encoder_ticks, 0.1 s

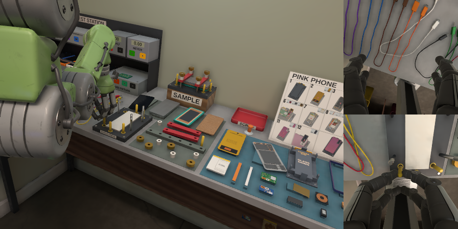R joints -35 -11 77 40 131 133 -111, 442 55 66, 0 0 -100, 12 -99 0, 4, tips 18 -11 146, 18 9 146, -18 6 145, -18 -6 145. L joints 34 10 77 22 127 139 -148, 496 480 145, 0 0 -100, 50 -87 0, 126, tips 18 74 147, 18 -74 147, -18 -74 147, -18 74 147. Torso joints 730. Base. Camera -100 -525 498, 77 43 -46, 54 -84 11
1650,1921,2921,2499,3535,3563,786,4,18,-11,146,18,9,146,-18,6,145,-18,-6,145,2437,2164,2919,2296,3488,3633,366,126,18,74,147,18,-74,147,-18,-74,147,-18,74,147,730,0,0,2048

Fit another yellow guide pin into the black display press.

1650,1922,2913,2502,3540,3556,790,0,18,-3,143,18,-3,141,-18,-5,140,-18,5,140,2437,2164,2919,2296,3488,3633,366,126,18,74,147,18,-74,147,-18,-74,147,-18,74,147,730,0,0,2048
